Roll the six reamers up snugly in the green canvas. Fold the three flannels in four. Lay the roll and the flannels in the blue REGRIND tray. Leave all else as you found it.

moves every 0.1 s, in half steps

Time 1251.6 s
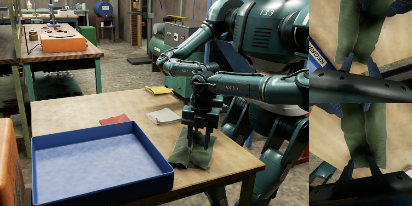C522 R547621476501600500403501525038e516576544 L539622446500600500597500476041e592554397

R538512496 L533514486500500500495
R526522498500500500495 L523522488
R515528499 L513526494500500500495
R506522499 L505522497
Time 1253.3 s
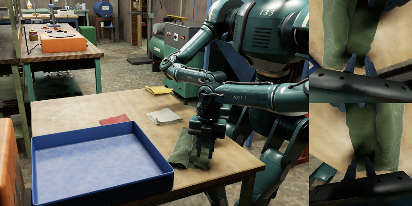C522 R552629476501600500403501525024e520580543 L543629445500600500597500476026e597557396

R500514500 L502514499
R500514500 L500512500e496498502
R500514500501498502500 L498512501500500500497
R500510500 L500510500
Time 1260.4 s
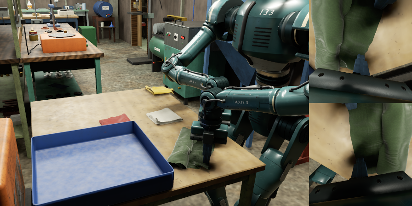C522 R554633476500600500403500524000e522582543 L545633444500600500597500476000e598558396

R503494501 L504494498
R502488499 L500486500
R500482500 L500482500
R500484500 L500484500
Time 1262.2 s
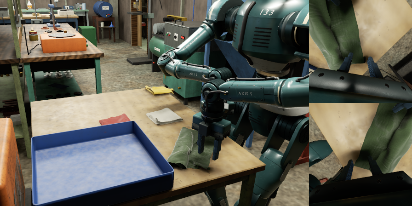C522 R556625478500600500405500470044e517575541 L545625441500600500570500429045e599551393

R504492509502448499500 L499490489500554500500
R504496509502448499500 L499494489500552500500
R506498508500448500500 L497498490500552500500
R504502509499448498500 L498502492500552500500
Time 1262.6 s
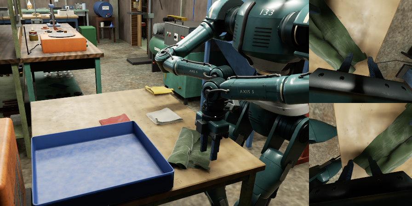C522 R557624480499600500423500436044e514571540 L545624439500600500537501407045e599549392

R504502507499448498500 L497502490500552500500
R504504507500448500500 L497502490499552498500
R505504506500448500500 L497502490499552498500
R504504507502450499500 L496502493500550500500
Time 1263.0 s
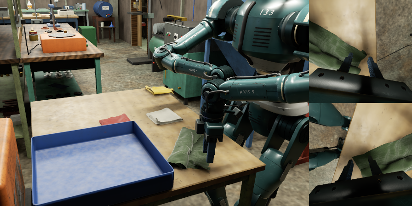C522 R558625482500600500453500412044e512568540 L545624437500600500500500400045e599547392

R504502507502456499500 L497502495500544500500e498486496
R503502505500470500500 L500502496500530500500
R502500504500484500500 L499500498500516500500
L499500498500506500500
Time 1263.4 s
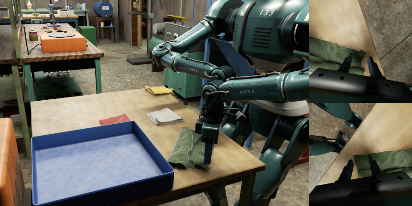C522 R559625483500600500476500403044e511566540 L544625436500600501476501403045e599546392

hold
hold
hold
R500502500 L500502500500500500497
R499506498 L500506500
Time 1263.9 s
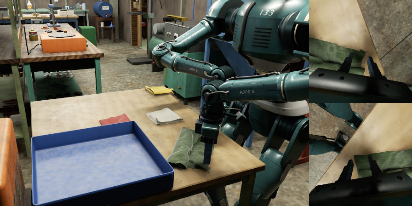C522 R559625483500600501476501403044e511566540 L544625436500600501475501403041e599546392

R501510497 L500510500500500500497
R501514497 L500514500
R501516497 L500518500
R499516498497500499500 L500518500498500501500
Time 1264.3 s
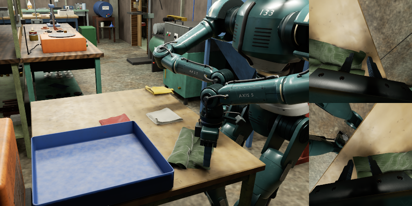C522 R559628482500600501476500403044e512567540 L544628436500600500475500403040e598547392

R500516500 L500518500
R500516500 L500516500
R500514500 L500518500
R500514500 L500516500
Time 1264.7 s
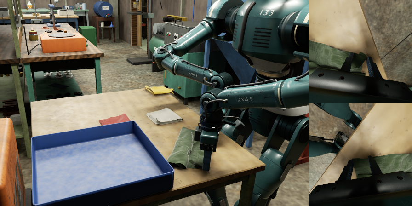C522 R559631482500600500476500403044e512569540 L544631436500600500476500403040e598549393

R500510500 L500512500
R500506500 L500506500
L500504500
hold
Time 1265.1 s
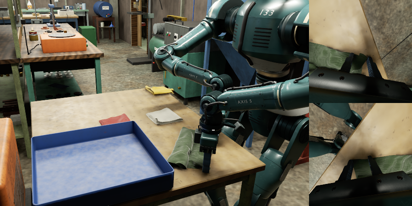C522 R559633482500600500476500403044e513569541 L544633436500600500475500403040e598550393

hold
hold
R500502500
R500504500 L500502500
R500506500 L500504500
R500508500
L500506500
R500506500
L500506500500498500500
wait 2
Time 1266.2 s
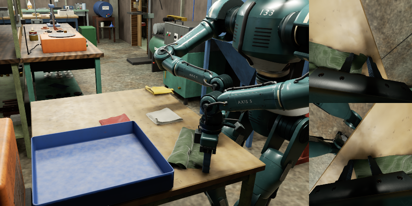C522 R559633482500600499476499403044e513569541 L544633436500600500476500403040e598550393

hold
R500506500500500500497 L500506500500500500497
L500504500
R499506498 L500504500
R499504498502500499497 L500504500498500501497
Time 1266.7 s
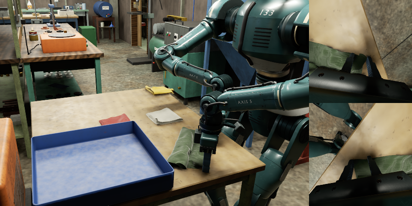C522 R559633482500600499476499403041e513569540 L544633436500600500476500403037e598550393

hold
R500506500500500500497 L501506497500500500497
hold
R501504502500500500497 L501504497499500498497
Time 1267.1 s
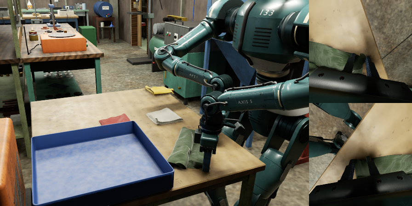C522 R559633482500600499476499403036e513569540 L544633436499600501476501403031e598550393

hold
R500506500502500499497 L499506498498500501497
hold
R500506500500500500497 L502506499500500500497
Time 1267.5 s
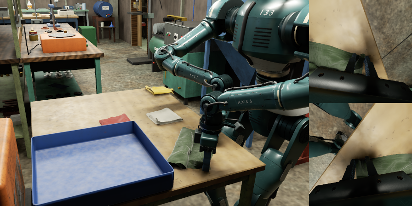C522 R559633482500600500476500403030e513569540 L544633436499600500476500403026e598550393

hold
R499506503502500499497 L501504497497500499497
hold
R498504501500502500497 L501506497500500500497
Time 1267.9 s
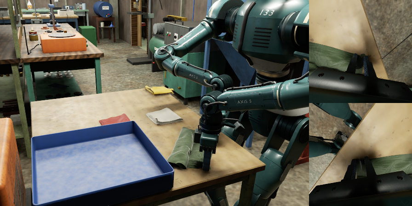C522 R559633482500600500476500403022e513569540 L544633437500600500476500403018e597550393

hold
R501506502500500500497 L501506497498500501497
hold
R500506500502500499497 L500506496499500498497
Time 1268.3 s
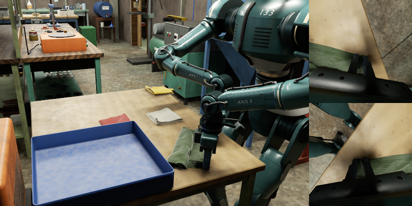C522 R559633482500600499475499403017e513569540 L544633437499600500475500403014e598550393

hold
R500506500500500500497 L500504496498498501497
hold
R499506503502500499497 L501506497498500501497
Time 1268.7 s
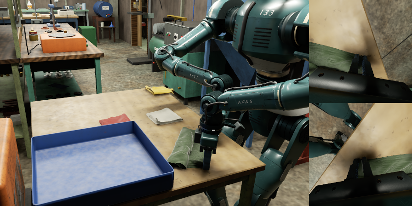C522 R559633482500600499475499403012e513569540 L544633436499600500476500403011e598550393

hold
R499506503500500500497 L501506497499500498500
hold
R499506503502500499497
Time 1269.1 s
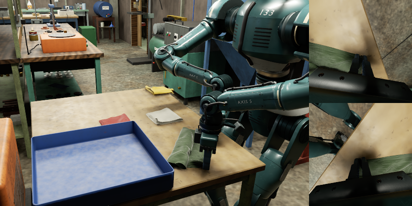C522 R559633482500600499476499403009e513569540 L544633437500600500476500403011e598550393

hold
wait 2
R501508502 L501504497
L500504500
R500506500 L500506500
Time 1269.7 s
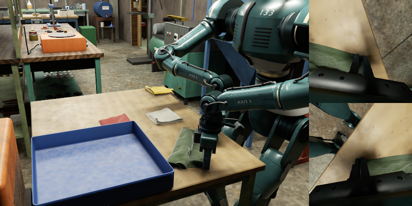C522 R558633481500600499476499403005e513569540 L544633437500600500476500403011e597550393

R499506498 L501506502
R499506498500500500497
R498506496 L502506504
R498506496
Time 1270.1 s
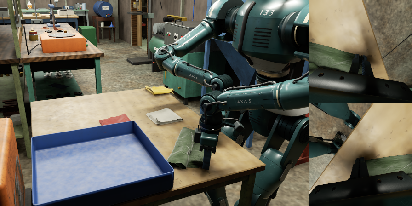C522 R558633481500600499476499403002e513569540 L544633437500600500476500403011e597550393

R498506496 L503506505
R497506495
R497504495500500500507 L504506504
L504506504
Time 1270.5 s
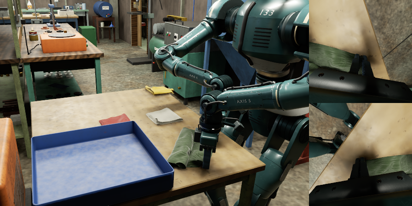C522 R558633480500600500476499403002e513569539 L544633438500600500476500403011e597550394

R498506496 L504506504
R499506494 L503506505
L503506505
R498504496
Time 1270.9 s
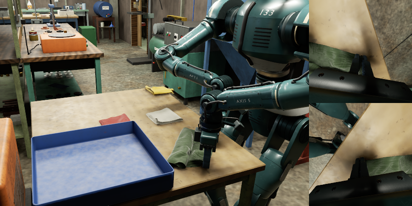C522 R558633479500600500476499403002e514569538 L544633439500600500476500403011e597551394

R497506495 L504506503
L504506504
R498504496 L503506505
R497506495 L503506505
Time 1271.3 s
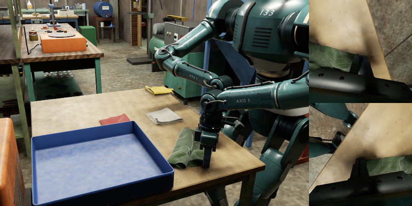C522 R558633479500600500476499403002e514569538 L545633439500600500476500403011e596551394

hold
R498506496 L504506503
L504506503
hold
R499506498
hold
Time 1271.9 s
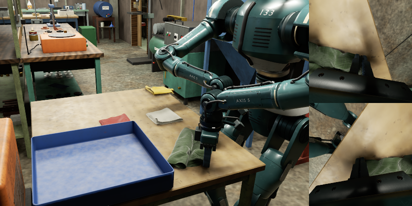C522 R558633478500600499476499403002e514569538 L545633440500600500476500403011e596551394

hold
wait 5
R499504498500500500505 L503506501500500500497
L503504501
R499500498 L502502499
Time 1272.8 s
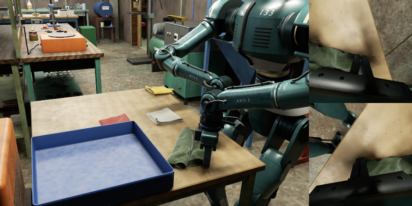C522 R558633478500600500476500403002e514569537 L545633440499600500476500403010e596551394

R498498501 L502498499
R498494501 L500494500500502500497
R498492501 L500492500500502500505
R498490501500502500500 L500490500502498499505
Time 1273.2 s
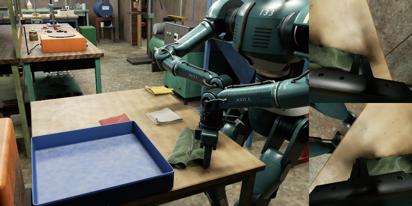C522 R557632478500600499476499403002e513569538 L545632440500600500475500403009e597550394

R498490501497504499500 L497490499504496498500
R496486502493512499500 L496486500505488497500
R492484502487520502500 L494484501509480496500
R490482503484526504500 L494482501513476494500
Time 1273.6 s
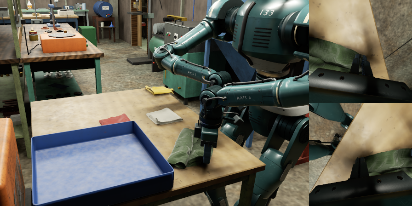C522 R556629478500600496469496405002e512568541 L544630440501600503482503402009e597549393

R491482504483528502500 L494482501514474493500
R491484504482530500500 L492482502513470494500
R488484504481530498500 L492486502512468492500
R488486504481532498500 L491488500511468490500
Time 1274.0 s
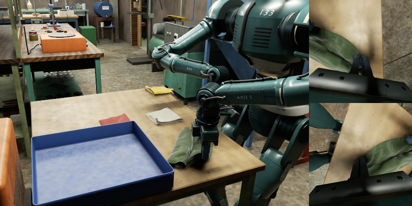C522 R554625479496598482448483416002e511570548 L543626440504599514506514401009e599549393

R488488504482532496500 L491488500511466490500
R490488503481532494500 L490488503509466491500
R488488504481534494500 L490488503508466489500
R488488504482534496500 L490488503508466489500
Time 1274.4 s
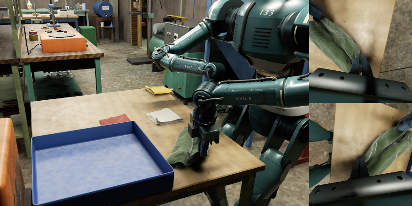C522 R551622480494595470429475435002e511573557 L540623441507597523531519407009e598550393

R488488504484534495500 L490488503508466489500
R487488502483534493500 L490488503508466489500e496494500
R486490503484532490500 L488490504507466487500
R485492505483532488500 L486492503505466488500
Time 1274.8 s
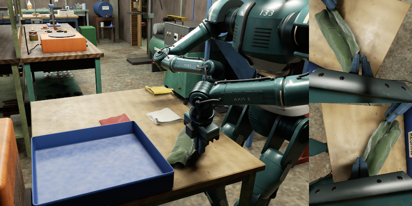C522 R549620480491592461415472455002e513576564 L538621441508595529553521418009e598549393

R485494505484532486500 L486494503504466487500
R485496505484532486500 L487494502504468485500
R484496504484532486500 L486494503504466485500
R484494504484532486500 L486494503502466486500
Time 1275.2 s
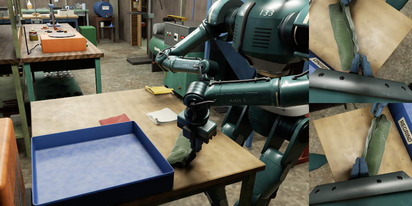C522 R545619481490587452404479483002e516579573 L535619442510593536576516437009e596550394

R485494505486532485500 L487494504502466486500
R485496505487530487500 L487494504503468487500
R487496502487526488500 L488494504504472489500
R492496502492518493500 L494496501503482492500
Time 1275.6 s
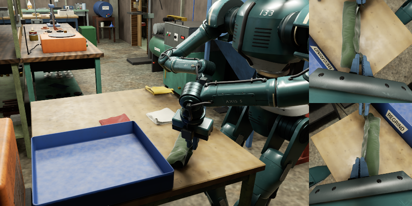C522 R542618482487583446401487503002e519582580 L532618443510591539588510454009e594551395

R496496500496510496500 L496498500502490495500
R498500501
hold
hold
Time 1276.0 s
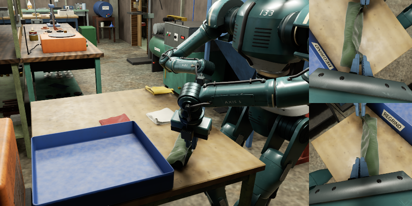C522 R541617482486582445401491510002e520582581 L532618443511590541592507461009e593551395

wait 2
R498500501500502500500e496494502 L500500500500498500500
R496500502498506496500e497496504 L498500501499494498500
R493502504496512491500 L494500501497486495500e492494502
R491502504494518487500 L487502502497478490500
